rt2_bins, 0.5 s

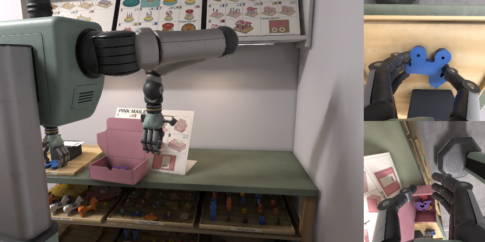R 399 -160 166, 7 3 -100, -100 2 -7, 30, tips 0 -25 145, 23 23 147, 0 23 147, -23 23 147. L 414 396 26, 0 -1 -100, -17 99 -1, 69, tips 0 44 145, 23 -34 146, 0 -42 147, -23 -39 147. Base. Camera -587 -683 508, 90 37 -21, 38 -93 -2

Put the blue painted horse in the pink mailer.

0 128 128 128 128 128 128 194 128 128 128 128 128 128 128 128 128 128 128 128 128 127 190 136 108 128 145 128 128 128 128 128 128 128 128 128 128 128 128 128 128 128
